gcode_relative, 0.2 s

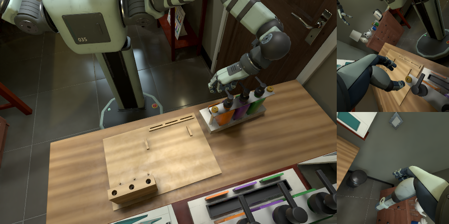R 475 -328 1239, 1 0 -100, 96 -29 0, 81, tips 13 -10 103, 18 89 104, 3 90 105, -11 90 102. L 412 472 1027, 1 1 -100, 3 100 1, 42, tips 13 -12 104, 20 -66 106, 6 -67 105, -8 -34 55. Base. Camera 812 277 1536, -54 1 -84, 7 100 -3

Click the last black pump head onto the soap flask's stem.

T1 G91 G1 X0.0 Y-0.6 Z-0.2
T2 G91 G1 X-1.5 Y-39.4 Z6.7 A0.0 B0.0 C0.0 S41.7
